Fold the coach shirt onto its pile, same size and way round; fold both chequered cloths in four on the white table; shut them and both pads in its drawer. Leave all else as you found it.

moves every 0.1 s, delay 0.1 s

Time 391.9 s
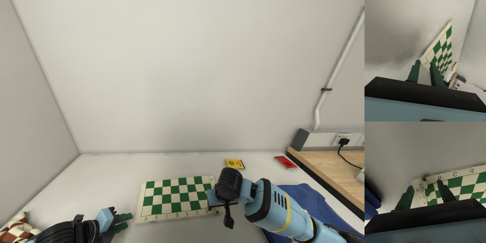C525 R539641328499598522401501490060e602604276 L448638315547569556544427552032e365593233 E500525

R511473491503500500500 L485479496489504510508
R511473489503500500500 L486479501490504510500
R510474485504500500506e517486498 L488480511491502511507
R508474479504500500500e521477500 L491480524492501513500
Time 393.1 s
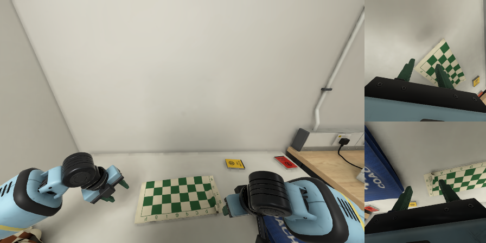C525 R547617312499594535401502490069e618588273 L439619329519593531569465563053e373587261 E500525

R500499500
hold
R500500500
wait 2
R496501502 L504500504500501501500
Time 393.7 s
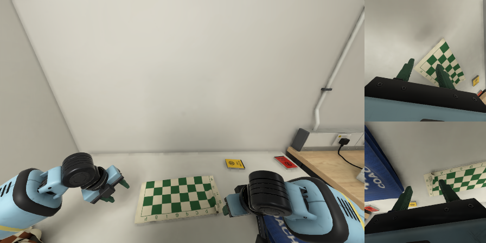C525 R547617312499594535401502490069e618588274 L439619329520593531569464563056e373587261 E500525

R491502503 L509501510499503502503
R487504505e489498511 L516502516499505503500
R484505507e488493514 L520502520498507504503
R479505508e483497516 L525502525498509505500
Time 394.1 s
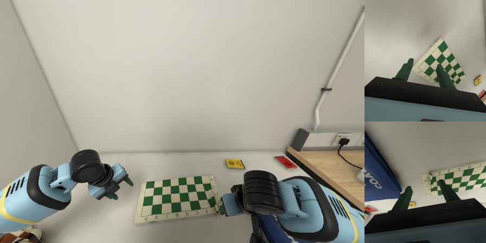C525 R544618314499594534401502490069e615588276 L443620333518594530572467561059e377589266 E500525

R475506509500500500500e477503516 L528502529498510506504
R474507509 L530502530498510507500
R475506510 L530501530498510507503
R475507509 L530502530497510506500
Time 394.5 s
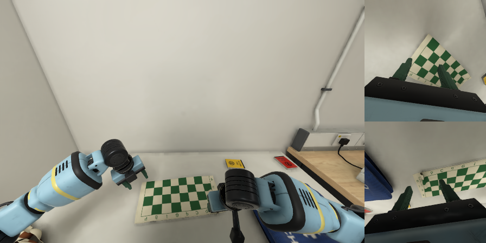C525 R534621317499594534401503490069e606589283 L454621345514596524583475550066e392588280 E500525

R473507509500500500500 L531503530497510506500
R472508509 L532505526498510506500
R471508510 L535508521498511506500
R471509509499500501500 L537511514498511505500
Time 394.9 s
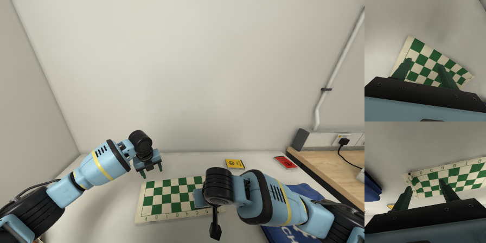C525 R522624321499594534401503490069e595591288 L468622357508598518591486538069e410584292 E500525

R470510509 L539513509498511505500
R468512508500499502500 L540515507498512505500
R469512508500499502500e474502506 L539515507498512505500
R473513508 L535515506499510505500
